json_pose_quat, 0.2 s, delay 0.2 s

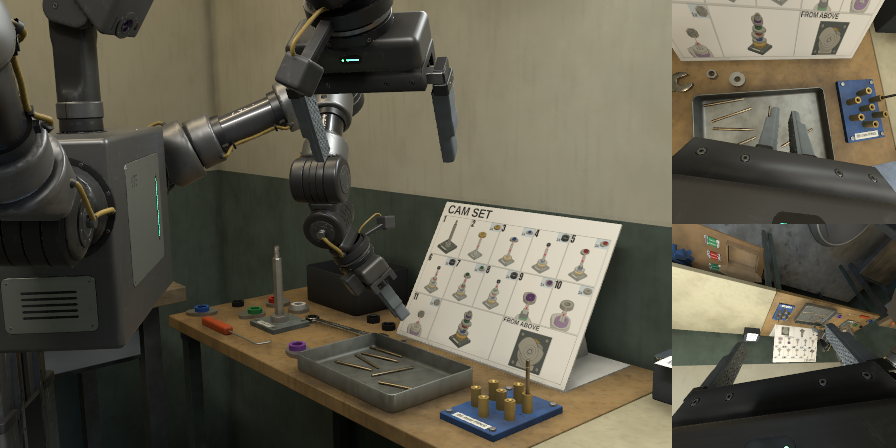R 444 -428 454, 21 53 -82, -93 37 0, 110. L 520 178 123, 57 15 -81, 30 -95 3, 15. Base. Camera 384 -1126 502, 2 99 -17, 100 -3 -3
{"right": {"position": [0.444, -0.428, 0.454], "rotation": [0.248, -0.535, 0.790, 0.167], "gripper": 0.110}, "left": {"position": [0.520, 0.178, 0.123], "rotation": [0.032, -0.940, -0.149, -0.306], "gripper": 0.015}, "base": [0.000, 0.000, 0.000]}

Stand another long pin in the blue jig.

{"right": {"position": [0.445, -0.429, 0.453]}, "left": {"position": [0.491, 0.187, 0.063], "rotation": [0.054, -0.941, -0.195, -0.271]}}
